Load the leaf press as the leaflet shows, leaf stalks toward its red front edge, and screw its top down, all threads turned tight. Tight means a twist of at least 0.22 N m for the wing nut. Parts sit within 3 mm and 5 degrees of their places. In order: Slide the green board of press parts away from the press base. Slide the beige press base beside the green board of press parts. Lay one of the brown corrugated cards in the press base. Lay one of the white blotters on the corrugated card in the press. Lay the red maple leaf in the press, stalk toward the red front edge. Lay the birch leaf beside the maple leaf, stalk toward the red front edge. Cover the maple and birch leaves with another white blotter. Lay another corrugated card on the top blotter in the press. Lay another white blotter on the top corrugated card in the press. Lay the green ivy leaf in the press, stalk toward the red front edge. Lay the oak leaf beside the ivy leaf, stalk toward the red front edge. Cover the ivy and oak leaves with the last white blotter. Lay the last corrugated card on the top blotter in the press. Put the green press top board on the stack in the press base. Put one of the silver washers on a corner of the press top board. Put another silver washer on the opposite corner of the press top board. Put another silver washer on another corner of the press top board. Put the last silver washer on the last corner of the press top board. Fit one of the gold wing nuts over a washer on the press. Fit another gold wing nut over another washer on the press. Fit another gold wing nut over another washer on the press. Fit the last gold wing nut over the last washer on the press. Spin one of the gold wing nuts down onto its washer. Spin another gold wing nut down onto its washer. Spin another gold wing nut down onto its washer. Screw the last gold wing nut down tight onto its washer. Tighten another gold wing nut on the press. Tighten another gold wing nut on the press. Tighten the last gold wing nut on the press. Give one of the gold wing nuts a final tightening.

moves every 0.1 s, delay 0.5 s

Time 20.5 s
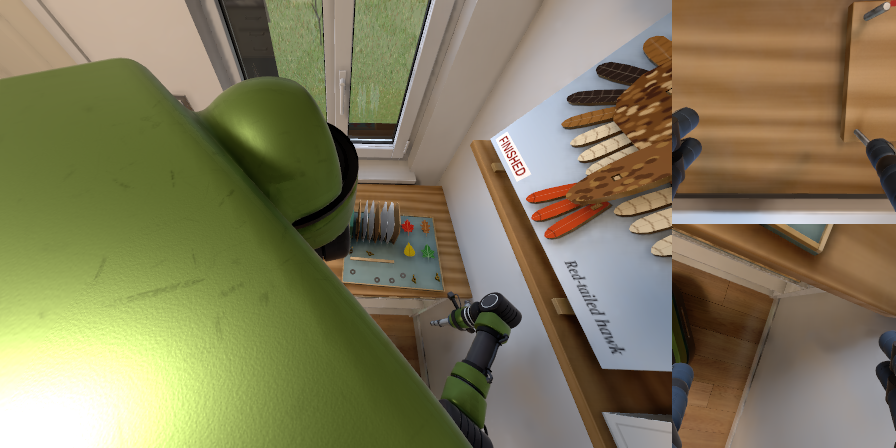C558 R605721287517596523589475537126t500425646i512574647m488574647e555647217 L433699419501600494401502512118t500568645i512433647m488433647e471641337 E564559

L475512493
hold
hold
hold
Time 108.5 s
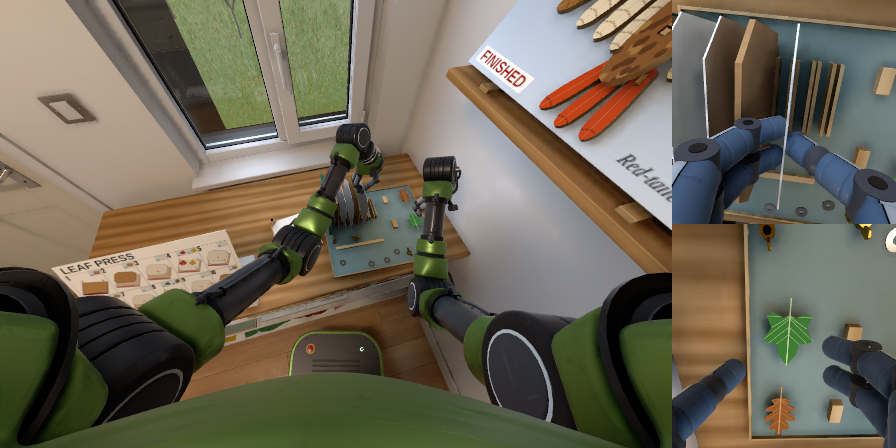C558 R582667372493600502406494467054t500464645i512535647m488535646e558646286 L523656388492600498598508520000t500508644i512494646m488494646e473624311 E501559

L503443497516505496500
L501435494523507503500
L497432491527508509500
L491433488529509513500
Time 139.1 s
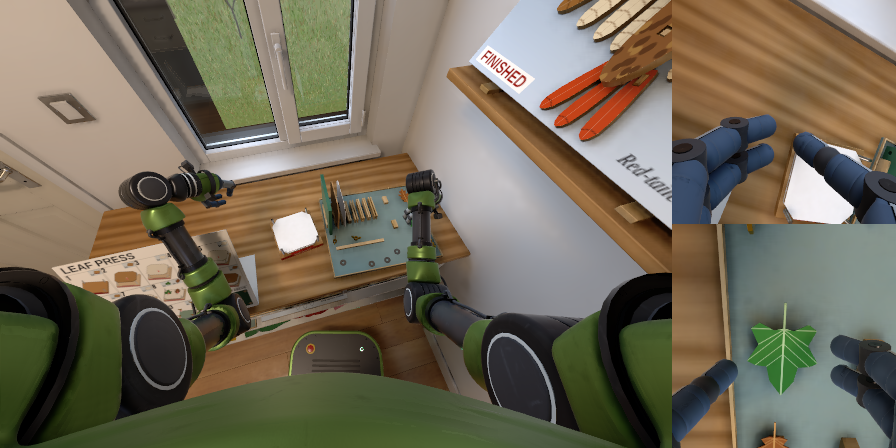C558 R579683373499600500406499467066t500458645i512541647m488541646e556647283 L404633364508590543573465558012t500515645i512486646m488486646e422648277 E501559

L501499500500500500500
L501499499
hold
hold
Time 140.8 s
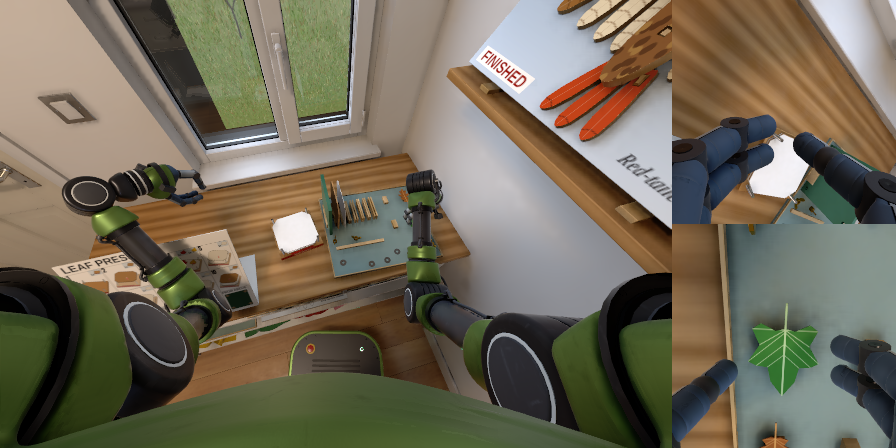C558 R579685373499600500405499468066t500458645i512541647m488541646e556647283 L395629363524586545557450565012t500515645i512486646m488486646e416646278 E501559

hold
hold
hold
Rt500504500i500496500m500496500
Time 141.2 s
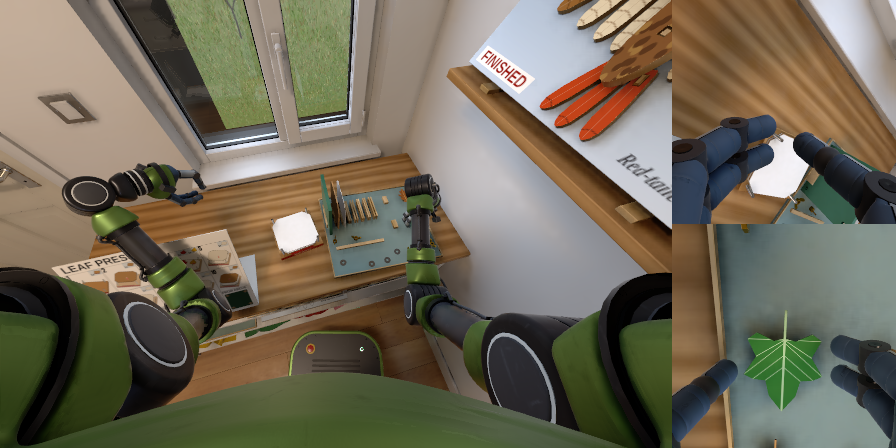C558 R579689373499600500405499468066t500458645i512541647m488541646e556647282 L395629363524586545557450565012t500515645i512486646m488486646e416646278 E501559

Rt500505500i500495500m500495500
Rt500505500
Rt500501500i500499500m500499500
Rt500501500i500499500m500499500
hold
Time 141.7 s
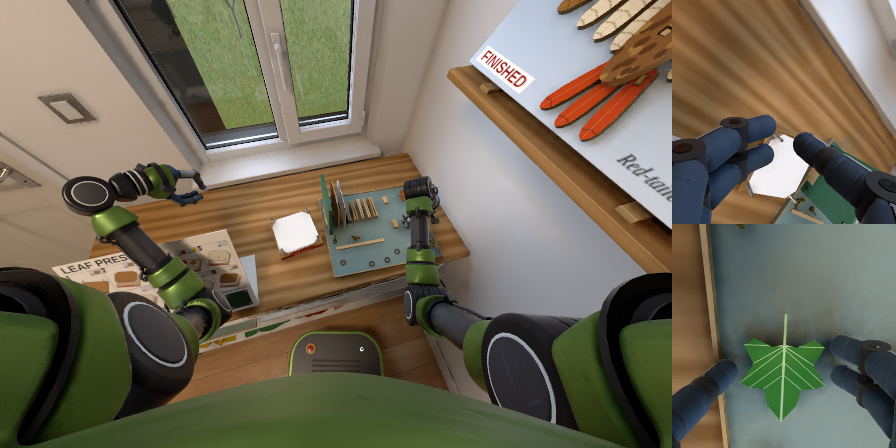C558 R579690373499600500405499468065t500458645i512540647m488540646e556648282 L395629363524586545557450565012t500515645i512486646m488486646e416646278 E501559

hold
hold
R501497499
R501494500
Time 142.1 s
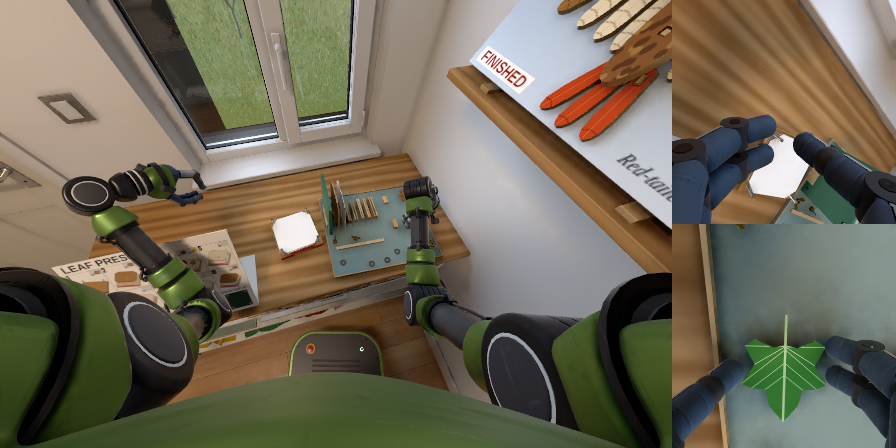C558 R579690373499600500405499468058t500462645i512537647m488537646e556648282 L395629363524586545557450565012t500515645i512486646m488486646e416646278 E501559

R501488500
R499480500500500501500
R487468498502498501500
R472457496504496501500
R455453494506494501500
R444454492507494501500
R437458491507494502500
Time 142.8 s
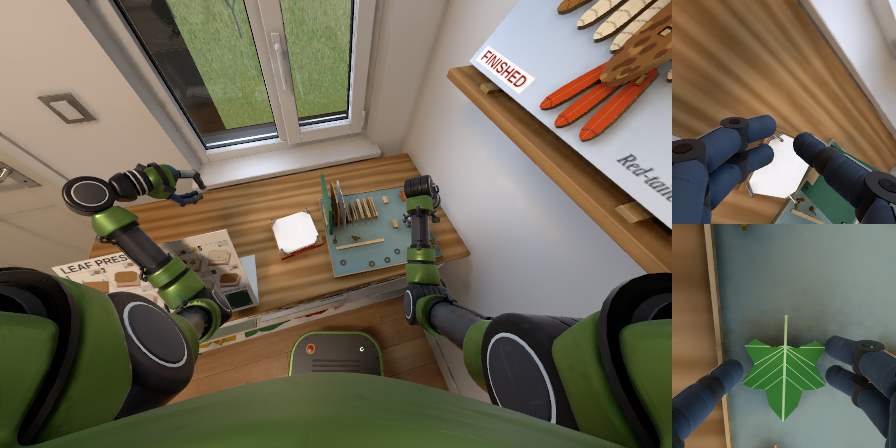C558 R579687373499600500405499468058t500462645i512537647m488537646e556647283 L395629363524586545557450565012t500515645i512486646m488486646e416646278 E501559

R434460491506493502500
R434462490506493503500
R433463490506493503500
R432464489506493503500
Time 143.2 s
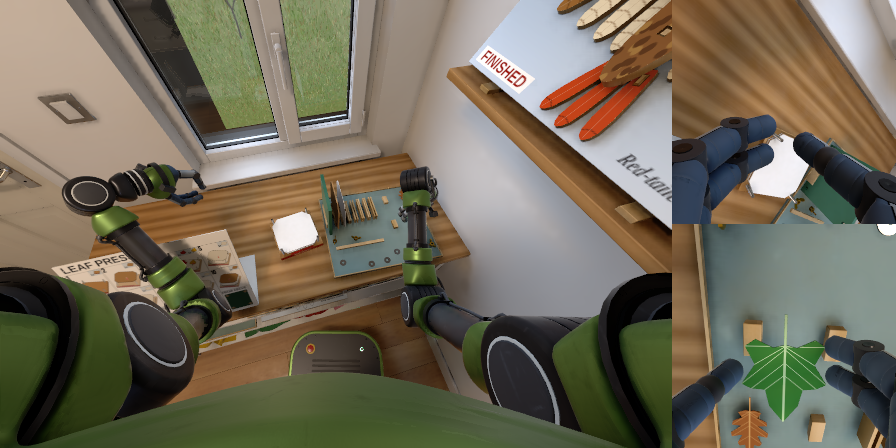C558 R567673372498600506407500463058t500462645i512537647m488537646e552648281 L395629363524586545557450565012t500515645i512486646m488486646e416646278 E501559

R432465488506493503500
R431467487506492503500
R431470487506492503500
R429473487507492503500
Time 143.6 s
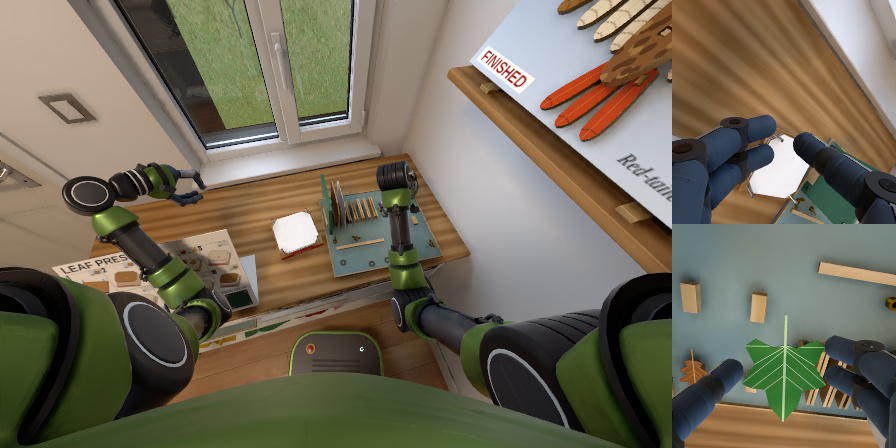C558 R542658369495599514411502455058t500462645i512537647m488537646e546648281 L395629363524586545557450565012t500515645i512486646m488486646e416646278 E501559

R428478487506492502500
R426485487505493502500
R426494488503494501500
R426507490500496501500
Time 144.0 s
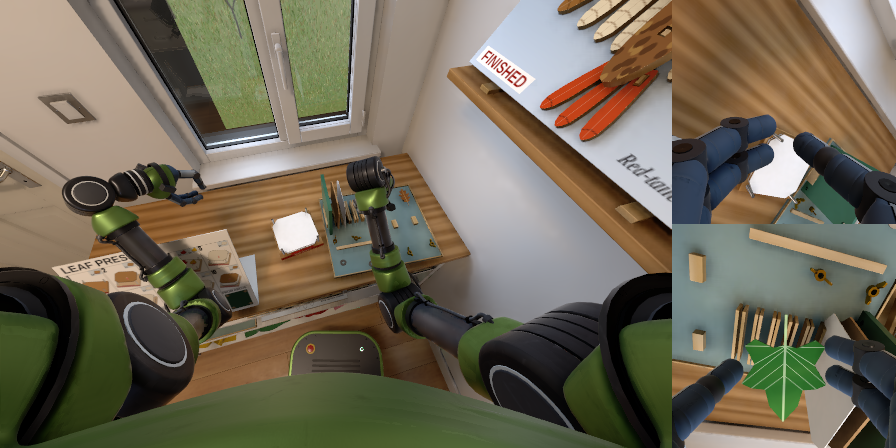C558 R521649366491598520414503449058t500462645i512537647m488537646e538646282 L395629363524586545557450565012t500515645i512486646m488486646e416646278 E501559

R428520491498498500500
R432532493495500500500
R437541494492501498500
R442548495490503497500
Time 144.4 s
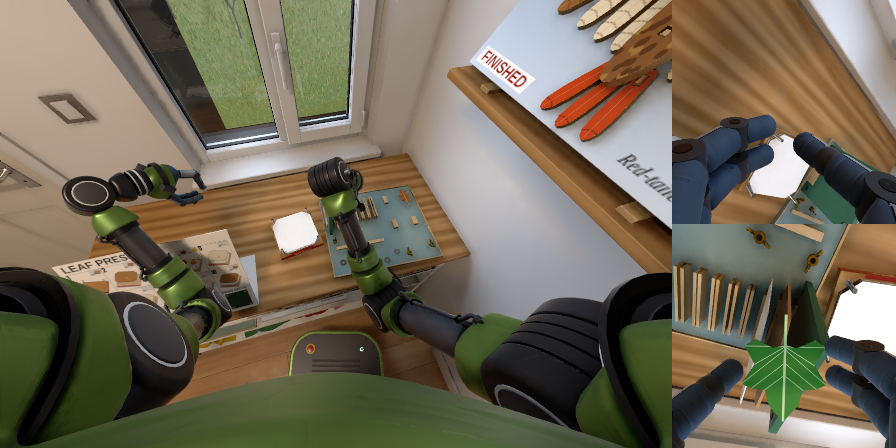C558 R493643362488596525419505442058t500462645i512537647m488537646e528644283 L395629363524586545557450565012t500515645i512486646m488486646e416646278 E501559

R446553495488505496500
R451555493486508495500
R456554492484510494500t500501500
R469540492487508495500
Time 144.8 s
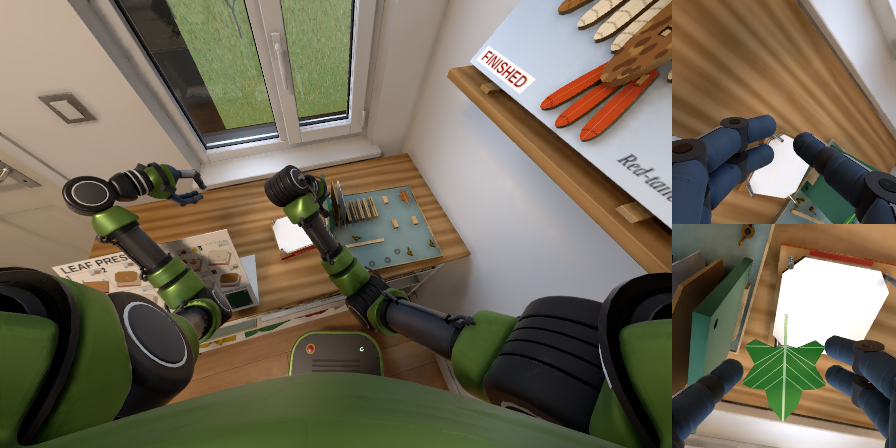C558 R470654360490598519419503441058t500462645i512537647m488537646e518639284 L395629363524586545557450565012t500515645i512486646m488486646e416646278 E501559

R485522495
hold
R501501499
hold
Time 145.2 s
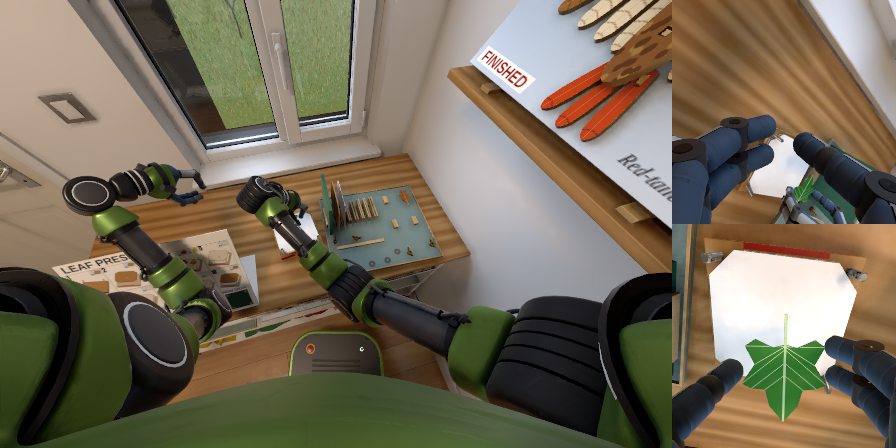C558 R455670358496600506415500447058t500462645i512537647m488537646e506630289 L395629363524586545557450565012t500515645i512486646m488486646e416646278 E501559

hold
hold
R502507498500501500500
R504515497500502500500
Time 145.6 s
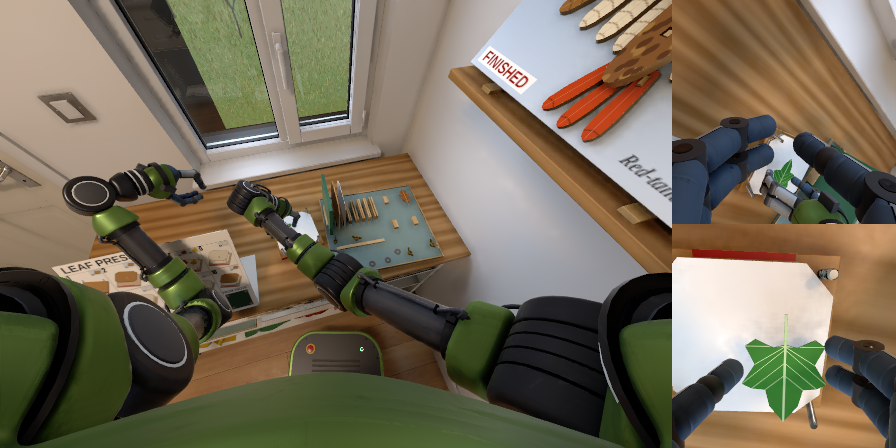C558 R451676357499600499413499451058t500462645i512537647m488537646e502625292 L395629363524586545557450565012t500515645i512486646m488486646e416646278 E501559

R504521497
R503520498
R502516499
R501512499
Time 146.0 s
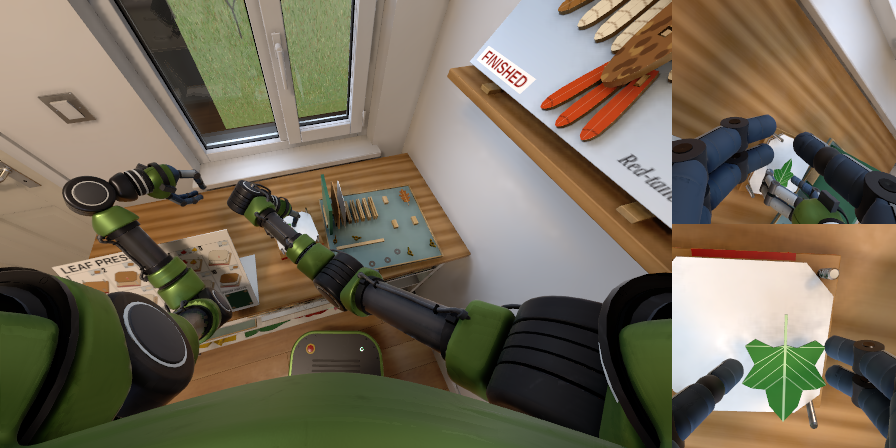C558 R451676357499600499413499451058t500462645i512537647m488537646e502625292 L395629363524586545557450565012t500515645i512486646m488486646e416646278 E501559

hold
hold
hold
hold
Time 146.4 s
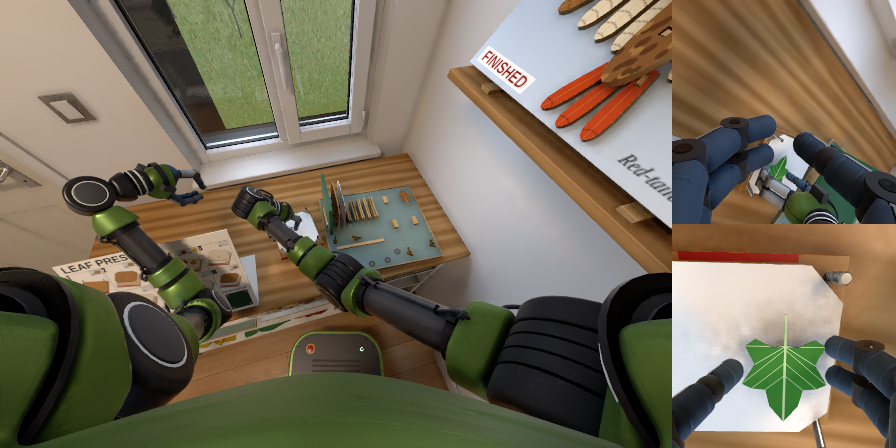C558 R452684357499600499412499452058t500462645i512537647m488537646e502626292 L395629363524586545557450565012t500515645i512486646m488486646e416646278 E501559

hold
Rt500501500m500499500
Rt500498500i500502500m500502500
Rt500497500i500503500m500503500
Rt500495500i500505500m500505500
hold
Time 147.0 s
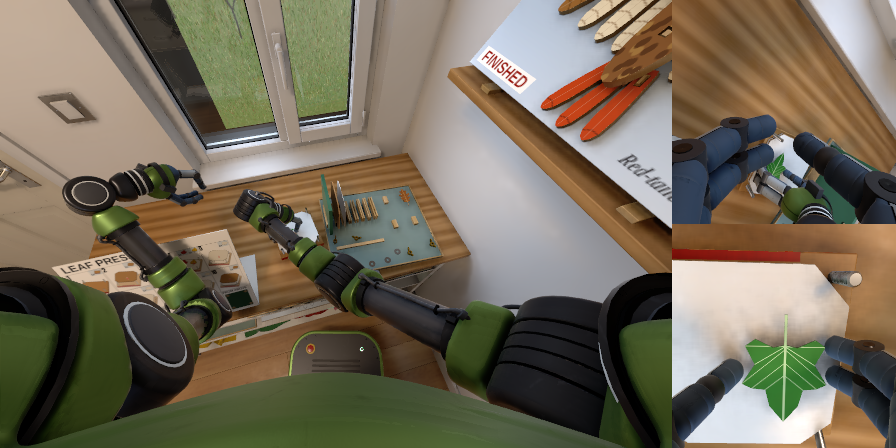C558 R452685357499600499412499452058t500462645i512537647m488537646e502626292 L395629363524586545557450565012t500515645i512486646m488486646e416646278 E501559

hold
Rm500501500
R501497499
R501494499
R501483499
R502469500
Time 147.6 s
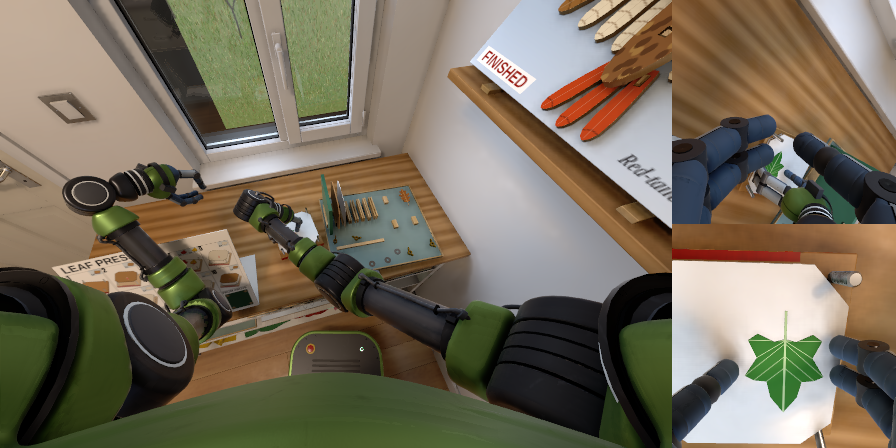C558 R452685357499600499412499452067t500457645i512541647m488541646e502626292 L395629363524586545557450565012t500515645i512486646m488486646e416646278 E501559

R506454508501497499500
R514445522502491496500
R523441534503487493500
R532441541502488492500
R539444542501492492500
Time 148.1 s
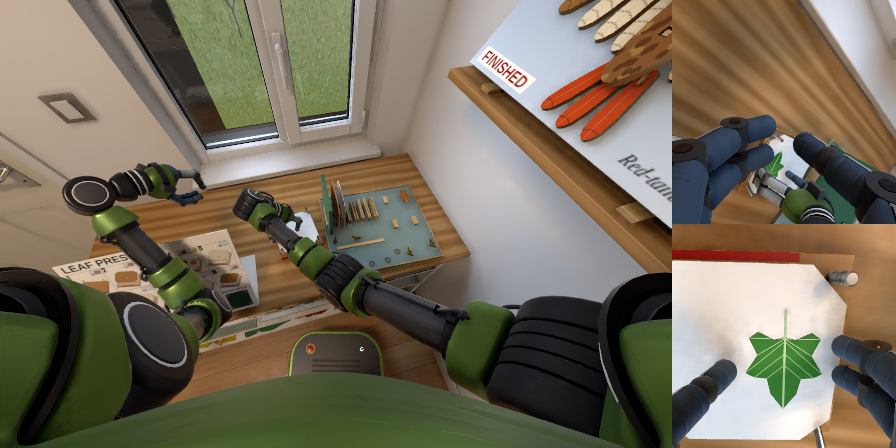C558 R452682357499600499412499452067t500457645i512541647m488541646e502626291 L395629363524586545557450565012t500515645i512486646m488486646e416646278 E501559

R545447542501495493500
R551452540500498494500
R556457539500500496500
R561465537499503497500
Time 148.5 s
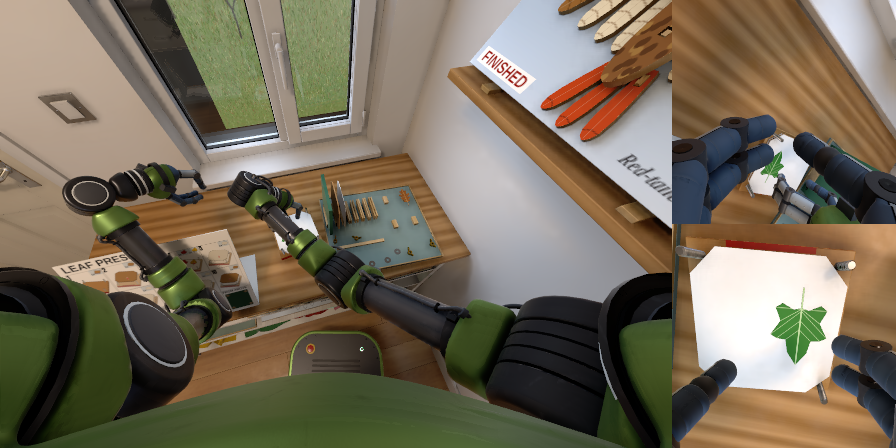C558 R458662366505600502418505442067t500457645i512541647m488541646e503623296 L395629363524586545557450565012t500515645i512486646m488486646e416646278 E501559

R567475536498505499500
R571487533497507500500
R575498530496509501500
R575508526497510502500
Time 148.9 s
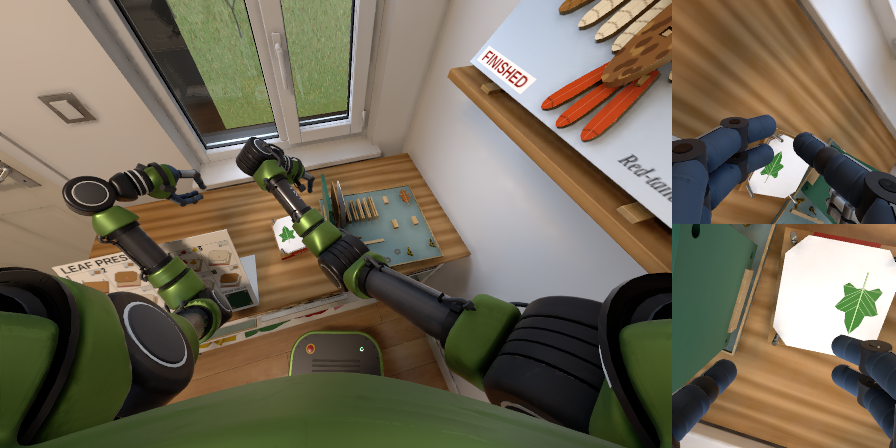C558 R474646380511599502421510439067t500457645i512541647m488541646e506618304 L395629363524586545557450565012t500515645i512486646m488486646e416646278 E501559

R575517523498511502500
R573526520499511502500
R572533518499511502500
R570538516500510502500
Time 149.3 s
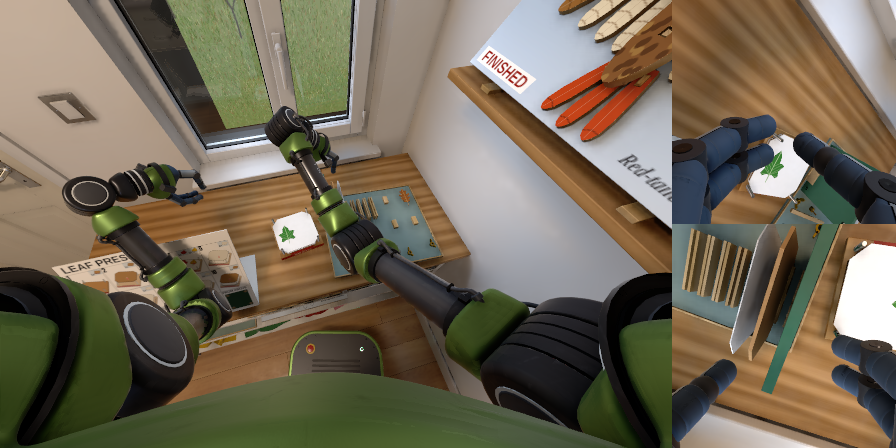C558 R494640390512599498418509443067t500457645i512541647m488541646e516617313 L395629363524586545557450565012t500515645i512486646m488486646e416646278 E501559

R569541514501510503500
R568543512502510503500
R567544511502510503500
R566545509503510503500
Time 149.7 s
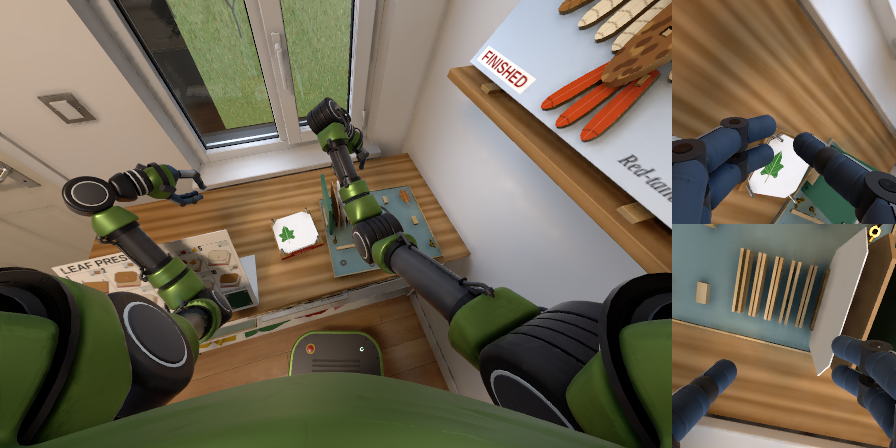C558 R518646398509599494411505454067t500457645i512541647m488541646e528619316 L395629363524586545557450565012t500515645i512486646m488486646e416646278 E501559

R566546508503510503500
R567546506504510503500
R567545505505509503500
R556537503505507503500
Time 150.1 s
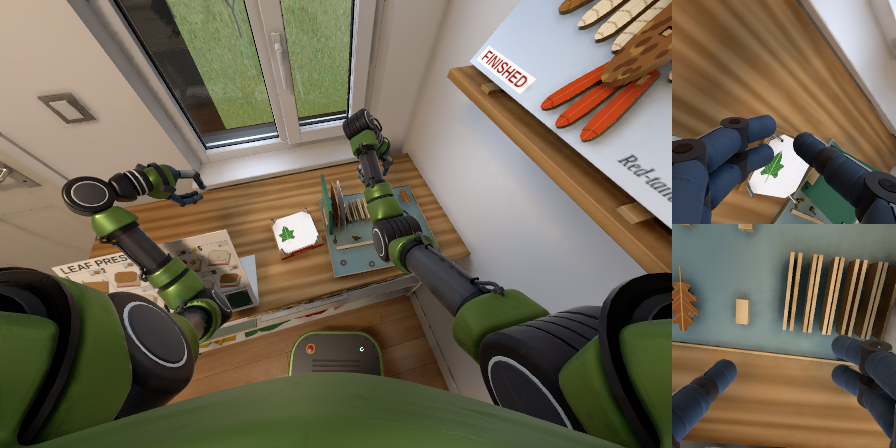C558 R541660403505600494406502465067t500457645i512541647m488541646e540622317 L395629363524586545557450565012t500515645i512486646m488486646e416646278 E501559

R535523501
R515509500502502500500
hold
hold
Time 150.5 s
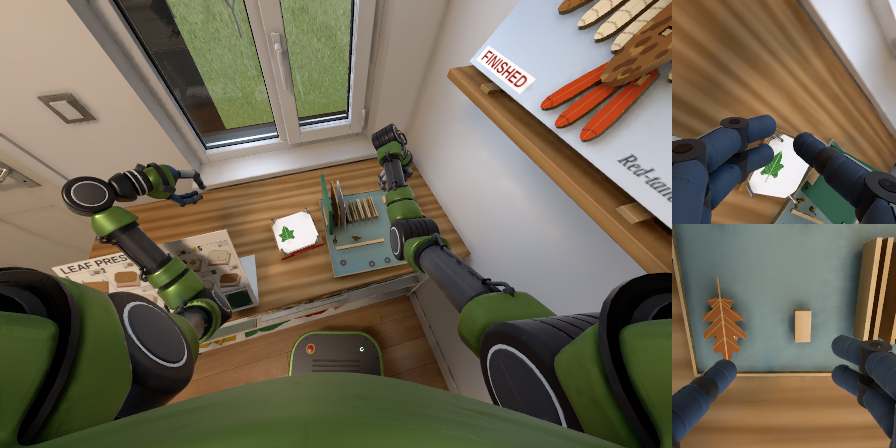C558 R565677406500600497403499477067t500457645i512541647m488541646e551623317 L395629363524586545557450565012t500515645i512486646m488486646e416646278 E501559

hold
R500505498t500504500i500496500m500496500
R500510498t500505500i500495500m500495500
R500514498t500505500m500495500
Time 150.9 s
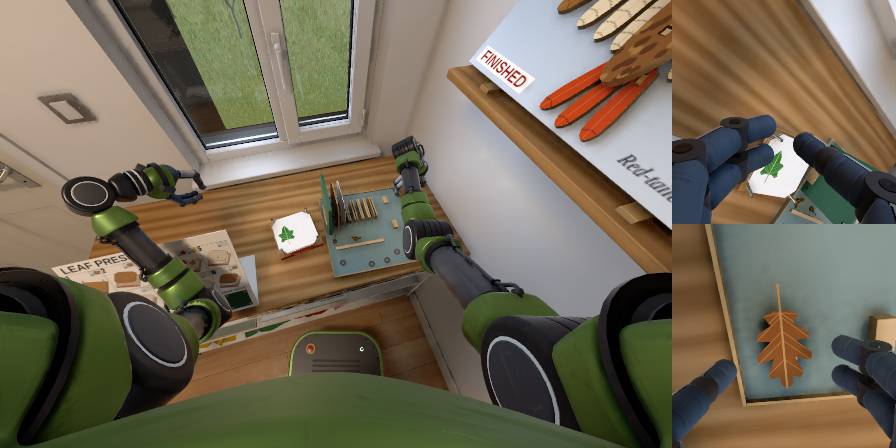C558 R574683407499600500402499481067t500457645i512541647m488541646e555623317 L395629363524586545557450565012t500515645i512486646m488486646e415646278 E501559

R500513498t500501500i500499500m500499500
R500511499t500501500i500499500m500499500
R500510499t500502500i500497500m500498500
R501506499t500501500i500499500m500499500
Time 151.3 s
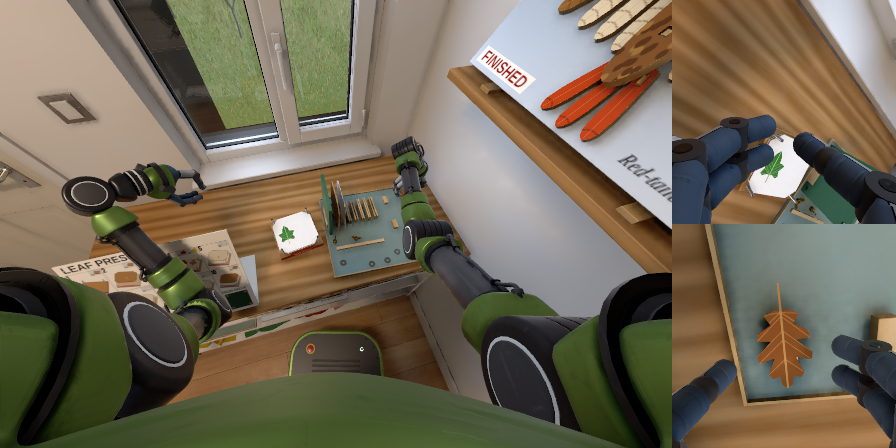C558 R574684407499600500402499481065t500459645i512540647m488540646e555623317 L395629363524586545557450565012t500515645i512486646m488486646e416646278 E501559

Rt500501500
Ri500499500
Rt500501500m500499500
hold
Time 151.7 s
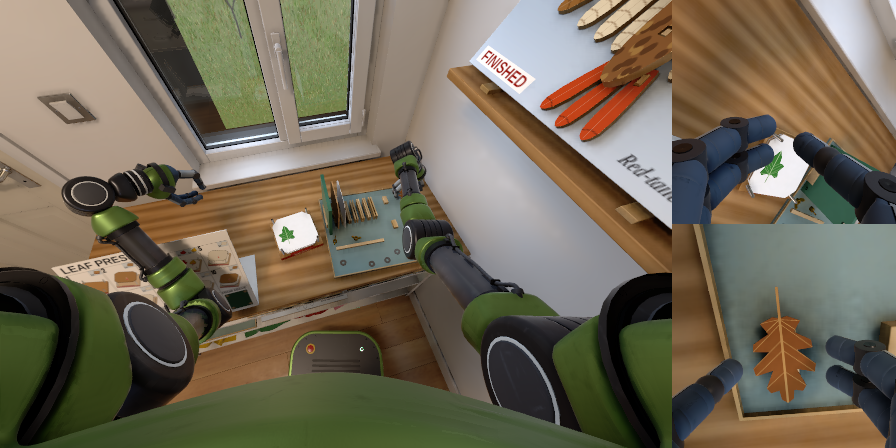C558 R574689407499600500402499481059t500462645i512537647m488537646e555623317 L395629363524586545557450565012t500515645i512486646m488486646e416646278 E501559

hold
Rt500505500i500495500m500495500
hold
Rt500505500i500495500m500495500
Rt500504500i500496500m500495500
Rt500501500i500499500m500499500
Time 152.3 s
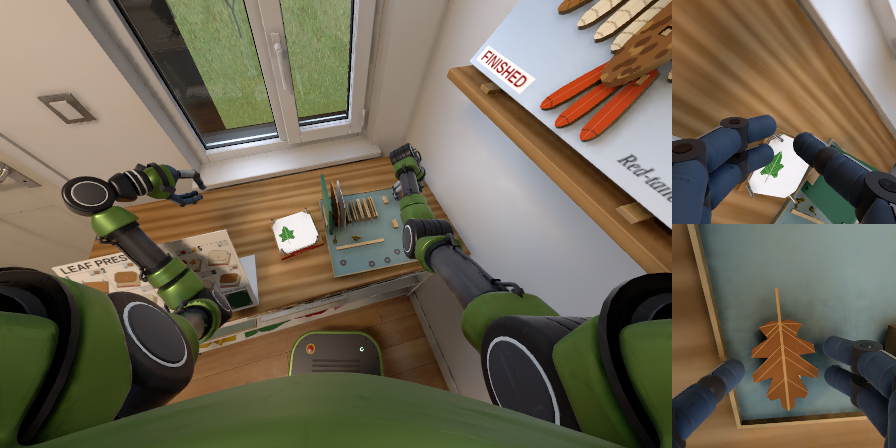C558 R574690407499600500402499481055t500463645i512535647m488536647e555623317 L395629363524586545557450565012t500515645i512486646m488486646e416646278 E501559

Rt500501500i500499500m500499500
Rt500501500
Ri500499500
hold
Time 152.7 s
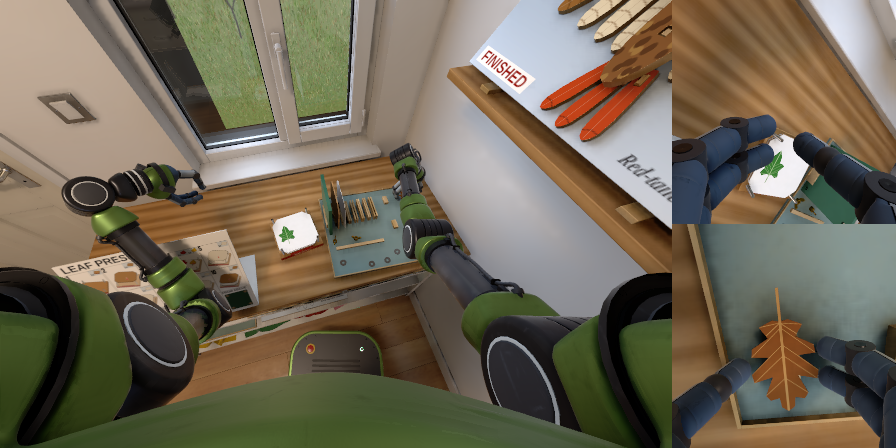C558 R574690407499600500402499481044t500469646i512530647m488531647e555623317 L395629363524586545557450565012t500515645i512486646m488486646e416646278 E501559

hold
R500498499
R500494498
R500486498
R497476499
R483464500498500497500
R464455502496499493500
R447452503495499491500
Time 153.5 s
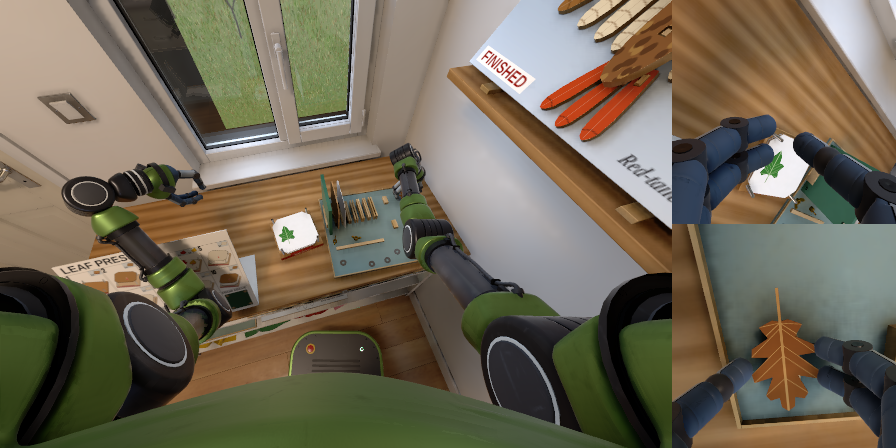C558 R574689407499600500402499481044t500469646i512530647m488531647e555623317 L395629363524586545557450565012t500515645i512486646m488486646e416646278 E501559

R438454504495498491500
R434458503496499492500
R432460503496499493500
R432461501497499494500
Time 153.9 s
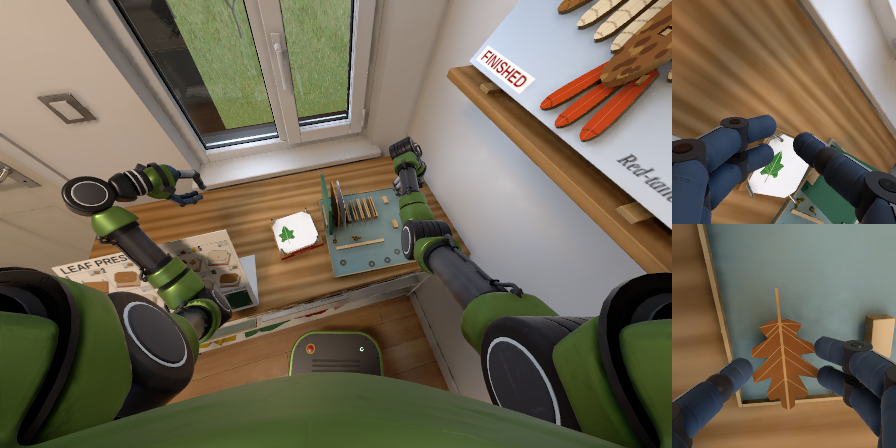C558 R569680407502600499402502481044t500469646i512529647m488531647e552622318 L395628363524586545557450565012t500515645i512486646m488486646e415646278 E501559

R432462500497498495500
R432463497498497496500
R431464495499497498500
R431466491499496499500
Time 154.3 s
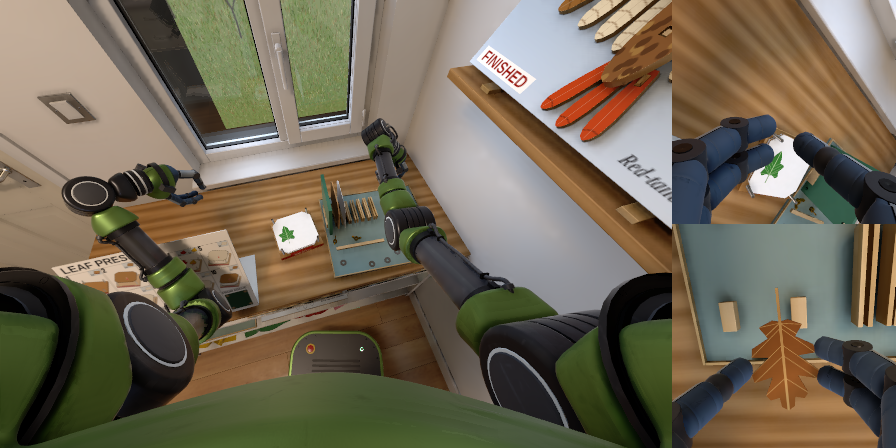C558 R548665409512599494403511479044t500469646i512529647m488531647e540614323 L395629363524586545557450565012t500515645i512486646m488486646e416646278 E501559

R431468488500496500500
R430472483501494500500
R430477479502493501500
R430485473503492502500
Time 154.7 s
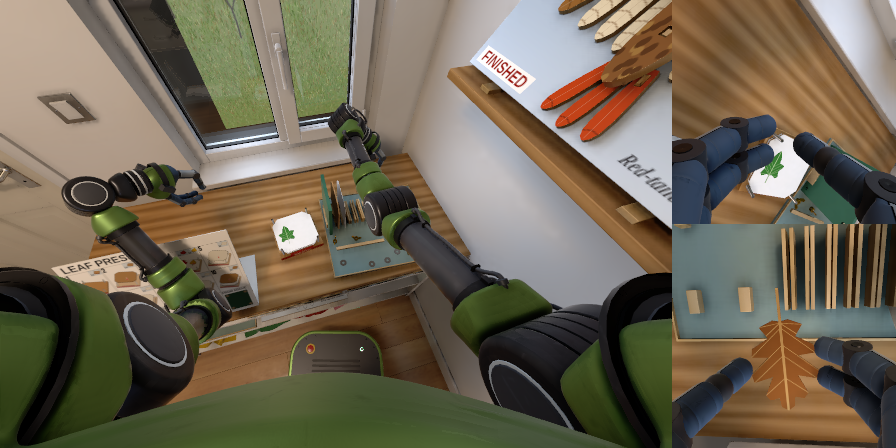C558 R522651409518598492404515476044t500469646i512529647m488531647e526602327 L395629363524586545557450565012t500515645i512486646m488486646e416646278 E501559

R432494469503491503500
R436506463503491504500
R442517459503491505500
R454533456502494507500
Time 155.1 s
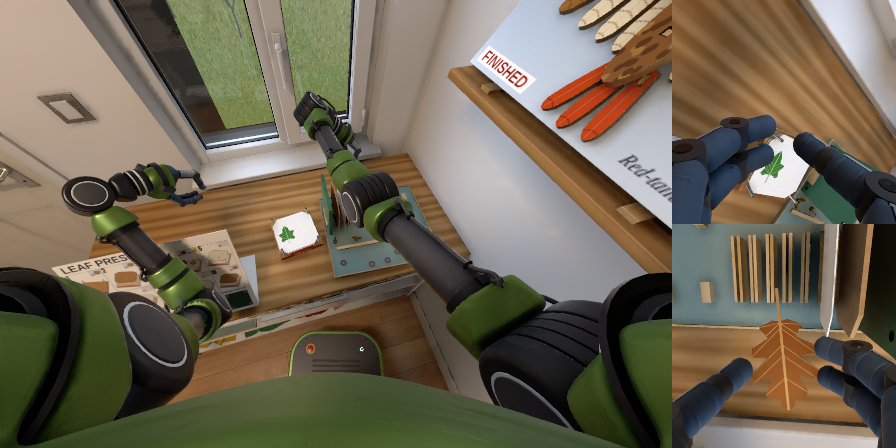C558 R498643404519598494406516469044t500469646i512529647m488531647e513594325 L395629363524586545557450565012t500515645i512486646m488486646e416646278 E501559

R467546455501496508500
R479556454500499509500
R487559453500502509500
R492560451499504509500
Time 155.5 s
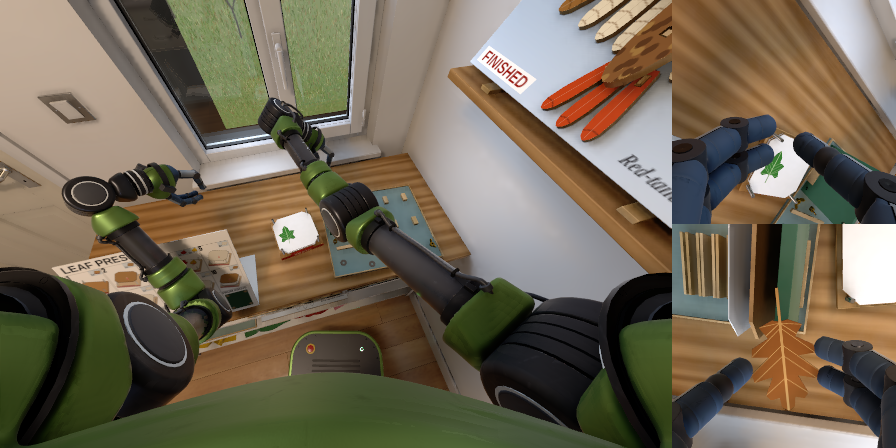C558 R477645393515599500409513460044t500469646i512529647m488531647e504599317 L395629363524586545557450565012t500515645i512486646m488486646e416646278 E501559

R496556453499505508500
R499539465
R501520481499502503500
hold
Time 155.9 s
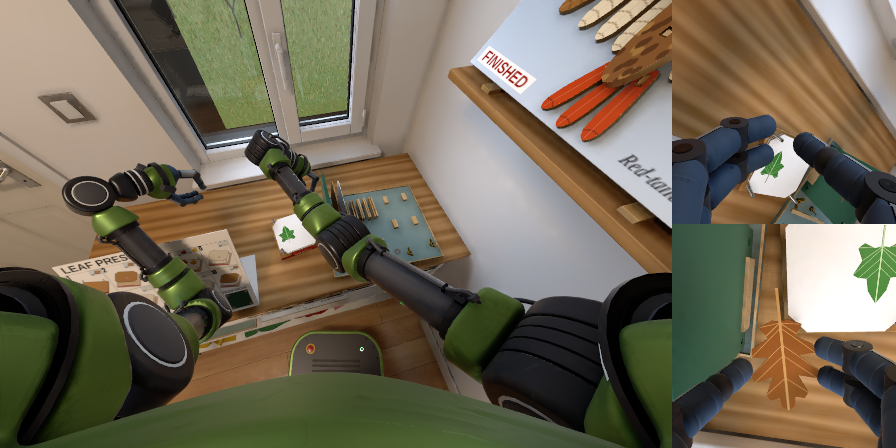C558 R469661380506600501409506459044t500469646i512529647m488531647e504615306 L395629363524586545557450565012t500515645i512486646m488486646e416646278 E501559

hold
hold
hold
R501507499
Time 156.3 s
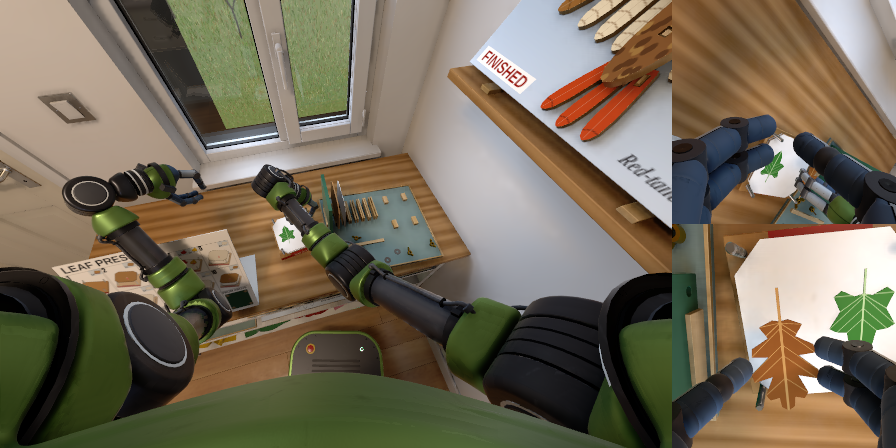C558 R467676367499600500407499463044t500469646i512529647m488531647e509627297 L395629363524586545557450565012t500515645i512486646m488486646e416646278 E501559

R501515499500499500500
R501521499
R501520500
R501516500
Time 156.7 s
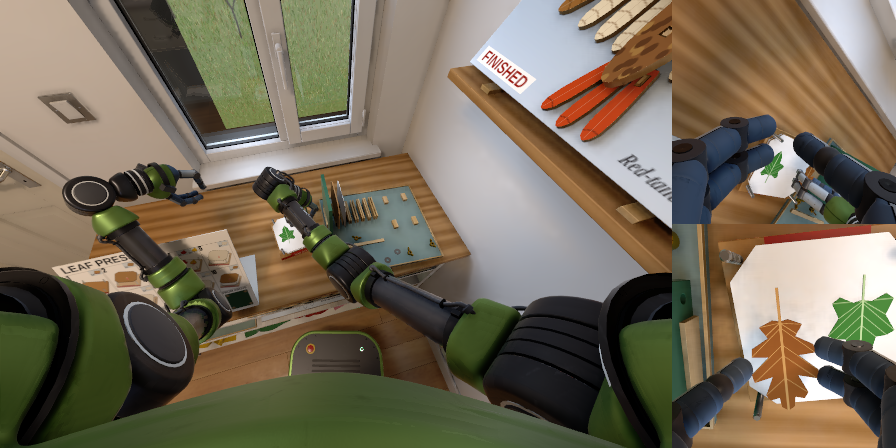C558 R467676367499600499407499463044t500469646i512529647m488531647e509627297 L395629363524586545557450565012t500515645i512486646m488486646e416646278 E501559

R501511499
hold
hold
R501500499
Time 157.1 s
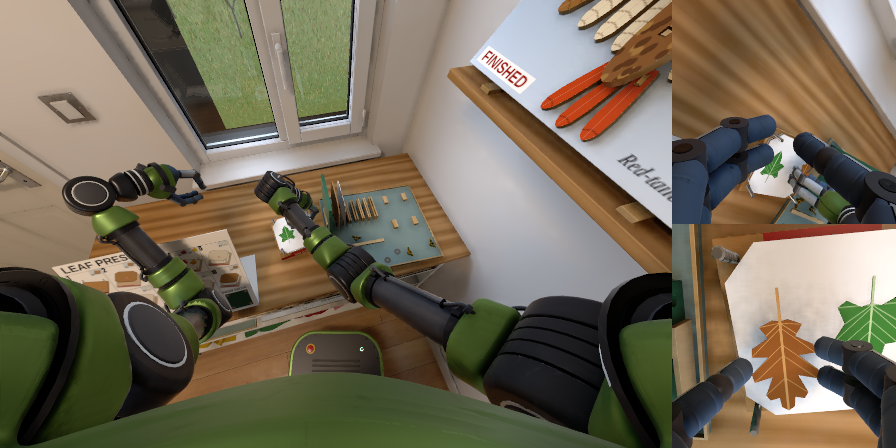C558 R467682367499600499407499462044t500469646i512529647m488531647e509627297 L395629363524586545557450565012t500515645i512486646m488486646e416646278 E501559

hold
hold
hold
hold
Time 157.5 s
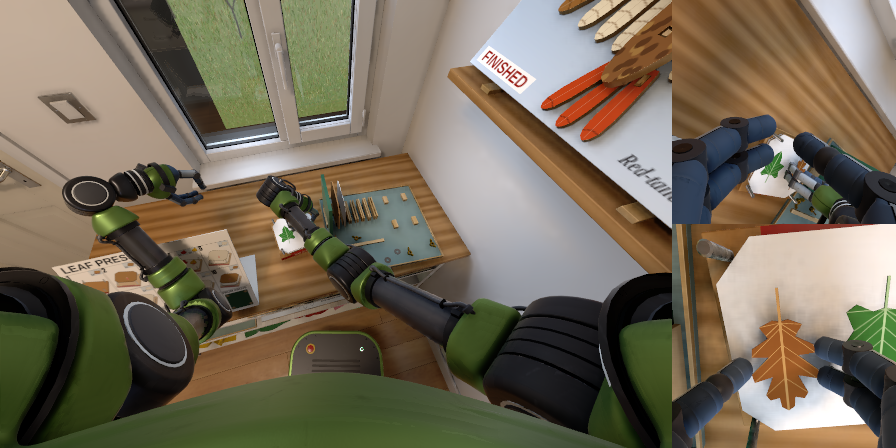C558 R467685367499600499407499462044t500469646i512529647m488531647e509627296 L395629363524586545557450565012t500515645i512486646m488486646e416646278 E501559

R501499500
hold
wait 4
Rt500499500i500501500m500501500
Rt500497500i500503500m500503500
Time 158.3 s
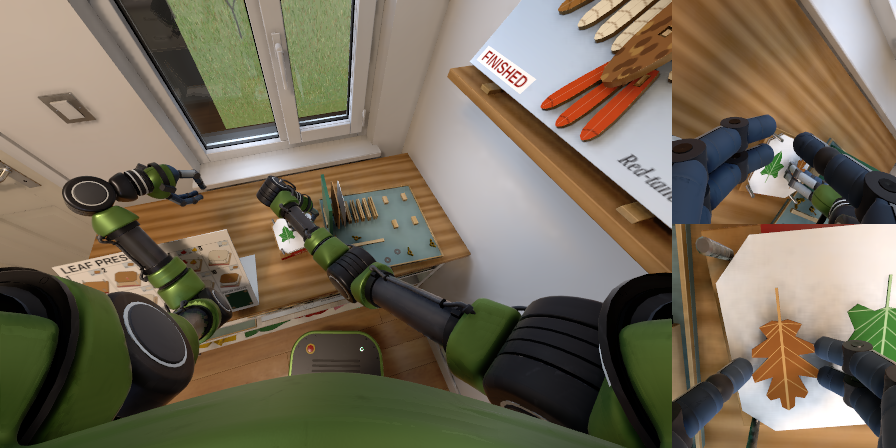C558 R467685368499600499407499462044t500469646i512529647m488531647e509627297 L395629363524586545557450565012t500515645i512486646m488486646e416646278 E501559

Rt500496500i500504500m500504500
Rt500496500i500505500m500504500
Rm500502500
hold
R501498499i500501500
R501495499
R501490499
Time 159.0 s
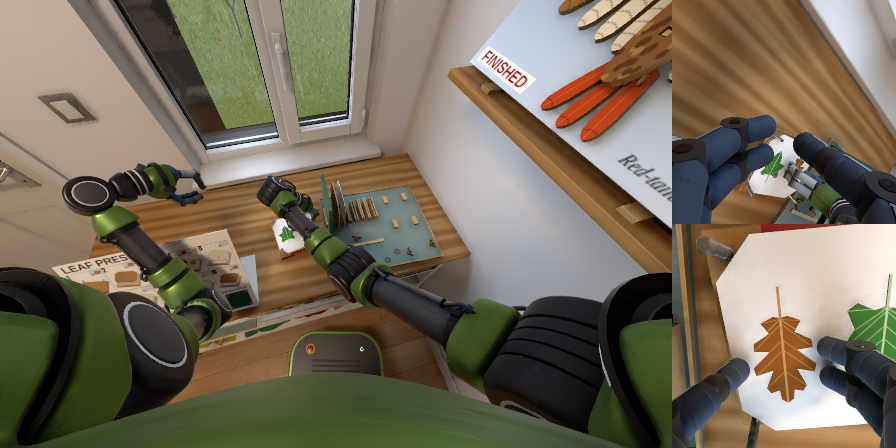C558 R467685368499600499407499462051t500465646i512533647m488534647e509627297 L395629363524586545557450565012t500515645i512486646m488486646e416646278 E501559

R501477499
R501467499
R501470499
hold
R501494498
